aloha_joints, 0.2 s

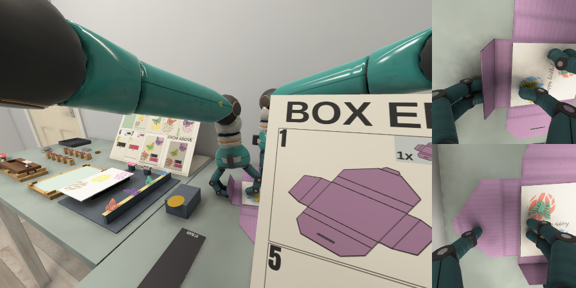R joints 86 37 -77 47 91 -78 -137, 613 -210 20, -3 2 -100, -96 27 3, 75, tips 0 -46 146, 12 46 147, -12 46 147. L joints 92 5 -77 36 -88 73 -60, 538 -104 5, -5 -16 -99, -30 -94 17, 43, tips 0 31 129, 12 -30 131, -12 -29 131. Torso joints 468. Base. Camera 200 -9 262, 95 -9 -30, -10 -100 0
[1.601, 0.080, -1.345, 0.630, -1.545, 1.271, -1.046, 0.34, 0.000, 0.031, 0.129, 0.012, -0.030, 0.131, -0.012, -0.029, 0.131, 1.497, 0.650, -1.346, 0.825, 1.586, -1.363, -2.396, 0.60, 0.000, -0.046, 0.146, 0.012, 0.046, 0.147, -0.012, 0.046, 0.147, 0.468, 0.000, 0.000, 0.000]

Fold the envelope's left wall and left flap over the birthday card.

[1.603, 0.076, -1.345, 0.626, -1.545, 1.270, -1.046, 0.35, 0.000, 0.031, 0.129, 0.012, -0.030, 0.131, -0.012, -0.029, 0.131, 1.488, 0.657, -1.349, 0.844, 1.576, -1.341, -2.382, 0.58, 0.000, -0.047, 0.146, 0.012, 0.043, 0.148, -0.012, 0.045, 0.147, 0.467, 0.000, 0.000, 0.000]
